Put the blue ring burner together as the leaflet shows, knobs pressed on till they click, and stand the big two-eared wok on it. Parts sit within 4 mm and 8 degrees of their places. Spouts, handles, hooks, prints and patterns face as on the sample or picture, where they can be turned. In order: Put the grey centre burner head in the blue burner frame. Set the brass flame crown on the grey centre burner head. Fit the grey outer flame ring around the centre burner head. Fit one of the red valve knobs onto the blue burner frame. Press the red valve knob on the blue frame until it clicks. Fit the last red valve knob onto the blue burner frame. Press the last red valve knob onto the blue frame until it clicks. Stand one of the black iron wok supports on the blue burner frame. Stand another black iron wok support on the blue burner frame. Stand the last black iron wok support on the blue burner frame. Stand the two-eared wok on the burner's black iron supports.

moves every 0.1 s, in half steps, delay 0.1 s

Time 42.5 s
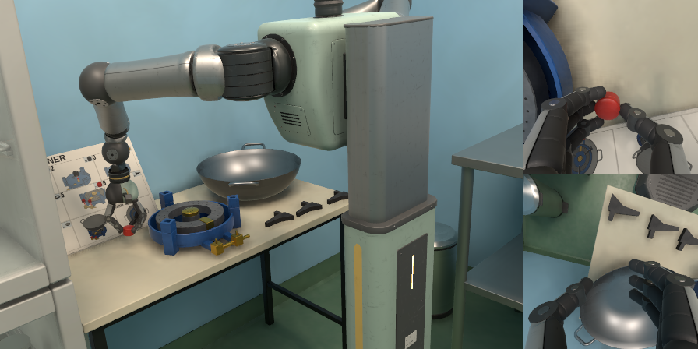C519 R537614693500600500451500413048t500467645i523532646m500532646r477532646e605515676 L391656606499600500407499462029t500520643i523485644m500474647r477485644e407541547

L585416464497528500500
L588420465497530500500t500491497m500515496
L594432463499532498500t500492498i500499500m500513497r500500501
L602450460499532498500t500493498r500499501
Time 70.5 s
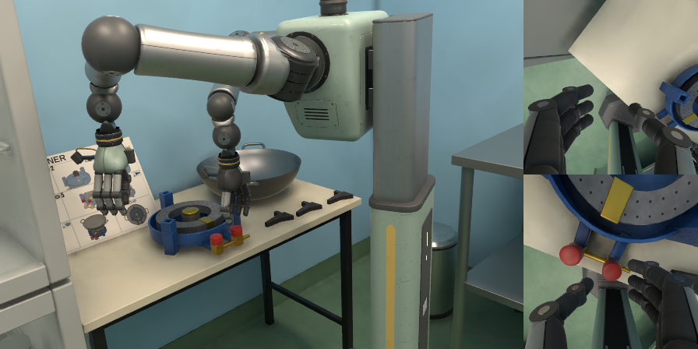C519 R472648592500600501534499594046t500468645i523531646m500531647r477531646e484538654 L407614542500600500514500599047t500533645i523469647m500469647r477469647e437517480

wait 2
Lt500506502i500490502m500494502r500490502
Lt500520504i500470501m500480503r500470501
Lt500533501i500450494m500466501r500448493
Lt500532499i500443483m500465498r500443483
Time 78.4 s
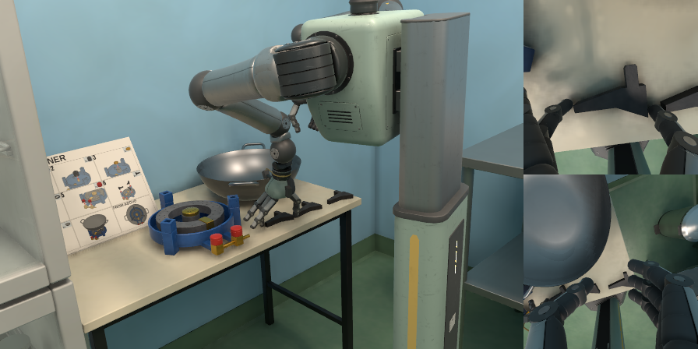C519 R533614699501600501590498544046t500468645i523531646m500531647r477531646e602521693 L503668630491599514587501548102t500561645i523397629m500441647r477397629e464556578

Lt500497500m500504500
Lt500502500m500504500
Lt500500501m500501500
Lt500496501i500502501m500506501r500502501
Lt500491501i500505504m500513501r500506505
Lt500489501i500506505m500516500r500506505
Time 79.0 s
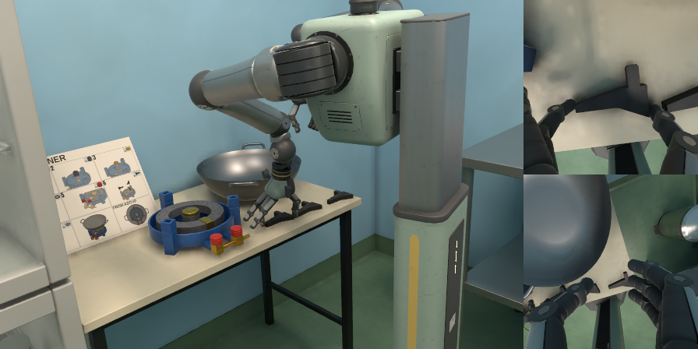C519 R532614699501600502590498544046t500468645i523531646m500531647r477531646e602521693 L503668630490599514587502548096t500560645i523399630m500446647r477399630e464555578

Lt500489501i500506505m500515500r500506505
Lt500488501i500506505m500516500r500506505
L499498498i500507505r500507505
L498486501i500507504r500507504
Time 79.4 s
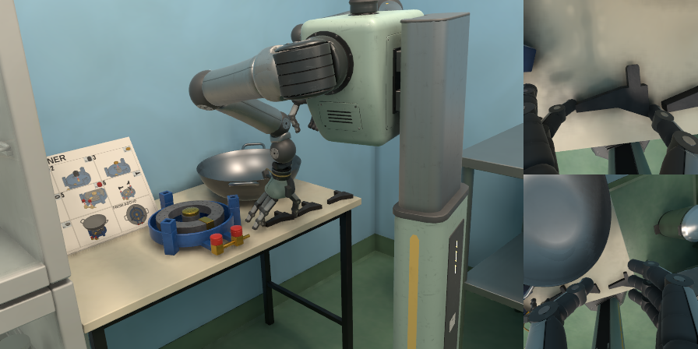C519 R532614699501600501590498544046t500468645i523531646m500531647r477531646e602521693 L503668630490599514587502548094t500559645i523406636m500447647r477406636e464555578

L496474502i500507504r500507504
L493464505i500507504r500507504
L490458508i500507504r500507504
L489460511i500507504r500507504
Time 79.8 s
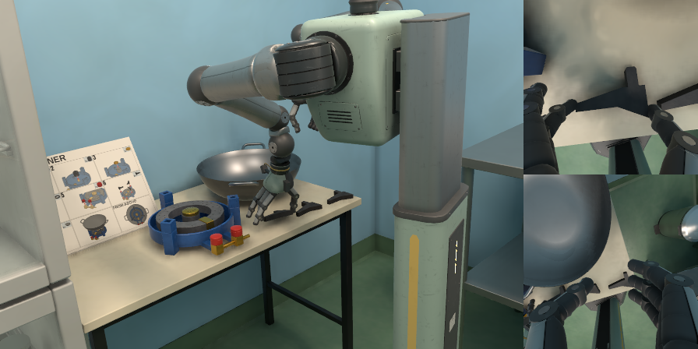C519 R532614699501600501590498544046t500468645i523531646m500531647r477531646e602521693 L501663631490599514587502548093t500558645i523415641m500447647r477415641e464553578

L491470510i500506503r500506503
L494482507
L498492501
hold
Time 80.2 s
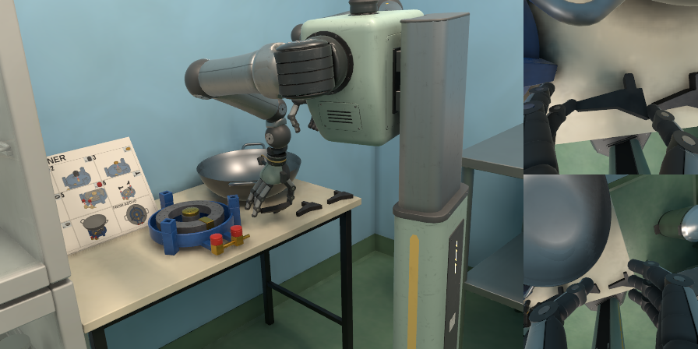C519 R532614699501600501590498544046t500468645i523531646m500531647r477531646e602521693 L500658633490599514587502548092t500557645i523421645m500448647r477421645e463548578

hold
L498484501t500486500m500520499
L496470502t500478500i500499499m500533497r500498499
L494456502503494497500t500473499i500499500m500539494r500499500
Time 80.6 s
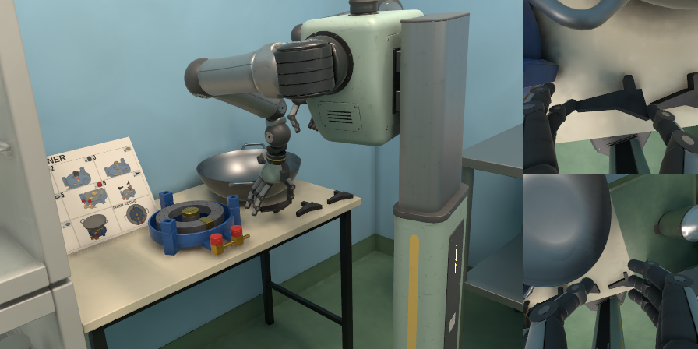C519 R532614699501600501590498544046t500468645i523531646m500531647r477531646e602521693 L499656633490599514587502548092t500557645i523421645m500448647r477422645e463548578

L494444502506486493500i500500501m500540494
L496420500507472486500i500501501r500501500
L497398497512460478500i500501500
L483394496515450472500i500499499r500501500
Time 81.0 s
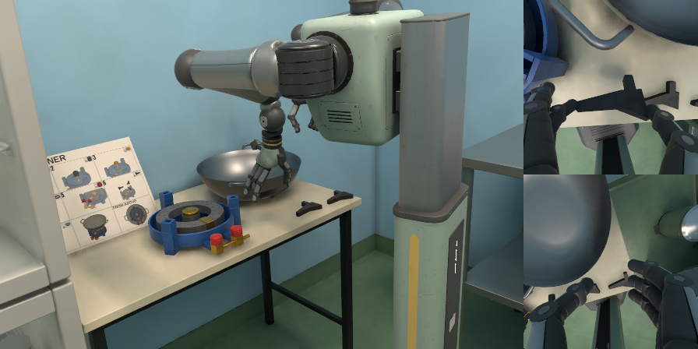C519 R532614699501600501590498544046t500468645i523531646m500531647r477531646e602521693 L498642634496598517579493561091t500556645i523421645m500448647r477421645e458542574

L466402497513444469500i500500499
L435426501510442466500
R501498497 L408454503507444465500
L391478504504448464500
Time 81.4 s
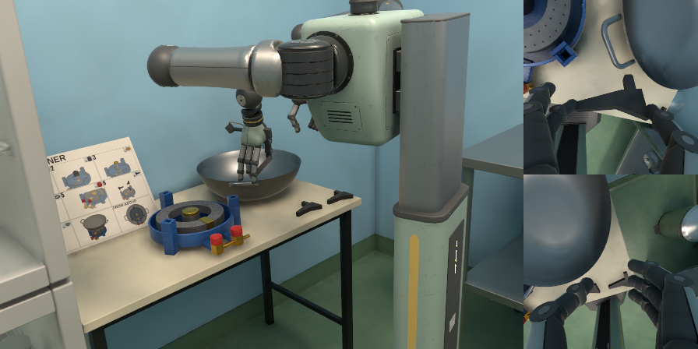C519 R533614699501600501590498544046t500468645i523531646m500531647r477531646e602521693 L488623635509596527543472586091t500556645i523422644m500448647r477422645e445537558

L385492504503452464500
L383498505503454466500
L385498504503454466500
L382500503503454466500
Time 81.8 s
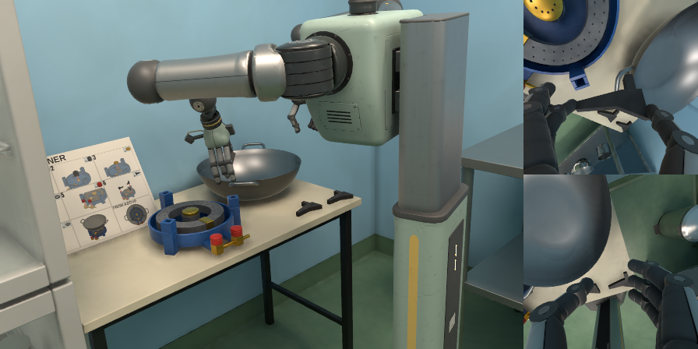C519 R532614699501600501590498544046t500468645i523531646m500531647r477531646e602521693 L463622636523591535501464593091t500556645i523422644m500448647r477422645e437542540

L385504504503454466500
L383508505501454465500
L387516503498456464500
L394524505497458462500
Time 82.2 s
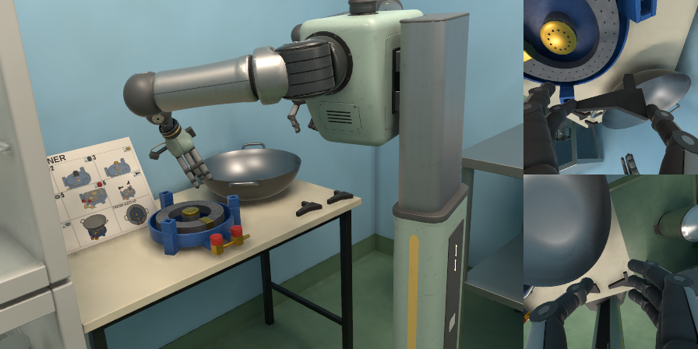C519 R532614699501600502590498544046t500468645i523531646m500531647r477531646e602521693 L437624637533583545460469586091t500556645i523422644m500448647r477422645e436548534

L405528505496462465500e521506567
L427522502496472474500e526498569
L452510500498482486500
L480504498
